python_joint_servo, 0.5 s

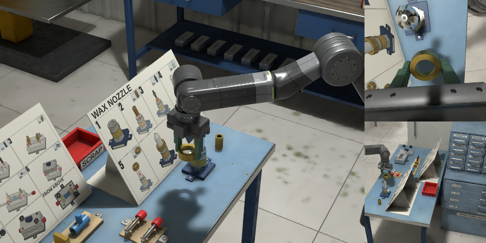R joints -45 53 43 0 84 -50, 581 426 136, 0 -1 -100, -100 -8 0, 55. Torso joints 370. Base. Camera -177 1330 1083, 53 -62 -58, -76 -65 -1
arm.servo_j([-0.783, 0.930, 0.742, -0.004, 1.471, -0.871])
arm.gripper.move(0.055)
torso.move(0.370)
base.move(0.000, 0.000, 0.000)

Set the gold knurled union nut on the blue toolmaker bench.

arm.servo_j([-0.826, 1.034, 0.790, 0.000, 1.314, -0.507])
arm.gripper.move(0.045)
